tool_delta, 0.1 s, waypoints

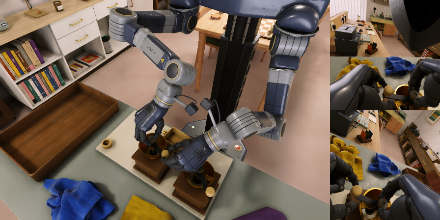R -62 540 382, 0 100 0, -87 0 -50, 16, tips 12 30 124, 24 61 125, 7 62 125, -10 43 56, -22 42 51. L -9 543 326, -63 67 39, 53 0 85, 16, tips 15 -25 125, 15 -69 125, 6 -43 74, -10 -40 66, -21 -39 59. Base. Camera 1515, -3 73 69, 100 4 0

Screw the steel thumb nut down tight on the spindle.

R500501500500500499485t514526490i497486495m499490496r500500500l500500500 L501500500500500500498t500500500i500506499m501500499r500500500l500499499 B500500500
